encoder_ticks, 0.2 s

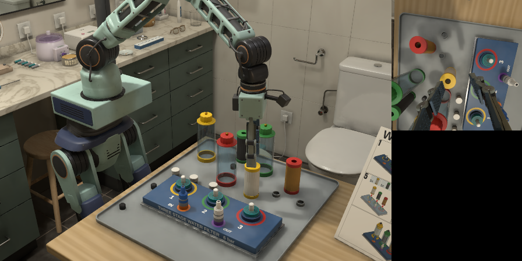R joints -19 45 -32 78 26 62 -42, 626 -12 159, 4 0 -100, 41 -91 1, 60. Torso joints 435. Base. Camera 1167 -946 794, -55 70 -47, 79 61 -2
1837,2560,1679,2936,2344,2751,1575,60,435,0,0,2048

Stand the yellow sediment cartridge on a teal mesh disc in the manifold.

1825,2559,1694,2944,2328,2759,1548,60,435,0,0,2048
